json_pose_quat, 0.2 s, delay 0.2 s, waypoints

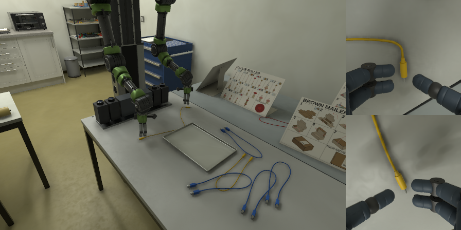R 471 -203 760, 8 -11 -99, 93 -34 11, 21, tips 0 -20 129, 12 18 131, -12 19 131. L 309 280 758, 12 -4 -99, -65 76 -11, 22, tips 0 20 130, 12 -19 130, -12 -19 130. Base. Camera 1356 -636 1479, -69 51 -51, 58 81 3
{"right": {"position": [0.471, -0.203, 0.760], "rotation": [0.067, 0.819, 0.570, 0.002], "gripper": 0.021, "thumb": [0.000, -0.020, 0.129], "index": [0.012, 0.018, 0.131], "middle": [-0.012, 0.019, 0.131]}, "left": {"position": [0.309, 0.280, 0.758], "rotation": [0.051, -0.348, 0.935, -0.040], "gripper": 0.022, "thumb": [0.000, 0.020, 0.130], "index": [0.012, -0.019, 0.130], "middle": [-0.012, -0.019, 0.130]}, "base": [0.000, 0.000, 0.000]}

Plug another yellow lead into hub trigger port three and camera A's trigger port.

{"right": {"position": [0.469, -0.203, 0.755], "rotation": [0.066, 0.792, 0.607, 0.004], "thumb": [0.000, -0.019, 0.129], "middle": [-0.012, 0.018, 0.131]}, "left": {"position": [0.309, 0.279, 0.758], "middle": [-0.012, -0.019, 0.131]}, "base": [0.001, 0.000, 0.000]}
